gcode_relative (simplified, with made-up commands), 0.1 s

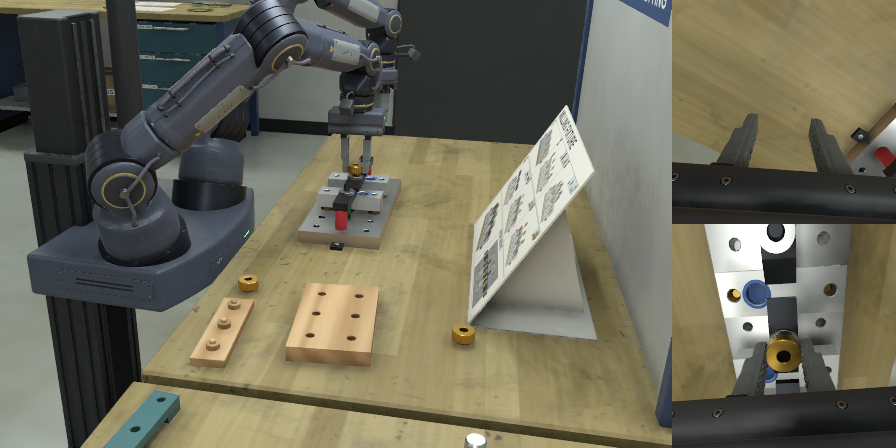R 382 171 104, 0 0 -100, -100 -8 0, 30. L 362 518 132, 0 0 -100, 50 -87 0, 49. Base. Camera 695 -1231 559, -23 90 -38, 97 25 1

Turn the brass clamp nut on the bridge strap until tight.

T1 G91 G1 X0.0 Y0.0 Z0.0 A0.0 B0.0 C-0.9 S45.4
